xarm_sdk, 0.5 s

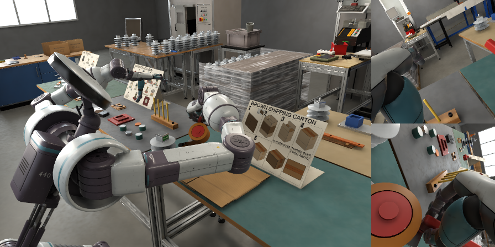R 836 154 146, 55 17 -82, -31 95 -1, 16, tips 22 41 153, 33 78 154, 8 77 154. L 707 420 264, 28 -14 -95, -96 0 -28, 119, tips 21 45 130, 30 -159 130, 6 -160 131. Base. Camera -160 -989 796, 56 72 -41, 77 -63 -5
right.set_servo_cartesian([835.9, 154.4, 145.8, -179.3, 35.1, -161.6])
right.set_gripper_position(115)
right.move_thumb(22.2, 40.6, 153.2)
right.move_index(33.0, 77.5, 154.2)
right.move_middle(8.5, 76.7, 153.7)
left.set_servo_cartesian([706.6, 420.2, 264.4, -163.4, -7.4, -92.5])
left.set_gripper_position(850)
left.move_thumb(21.2, 44.5, 130.2)
left.move_index(30.1, -159.4, 130.2)
left.move_middle(5.6, -160.5, 131.3)
base.move(0.0, 0.0, 0.0)

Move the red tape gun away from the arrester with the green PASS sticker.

right.set_servo_cartesian([795.2, 127.2, 191.3, -179.1, 55.6, -165.0])
right.set_gripper_position(8)
right.move_thumb(23.7, 65.8, 144.0)
right.move_index(31.6, 65.8, 150.4)
right.move_middle(7.9, 64.9, 148.9)
left.set_servo_cartesian([706.4, 420.4, 264.4, -163.5, -7.3, -92.4])
left.move_thumb(21.1, 44.4, 130.2)
left.move_index(30.0, -159.4, 130.1)
left.move_middle(5.7, -160.5, 131.2)
base.move(0.1, 0.2, 0.0)
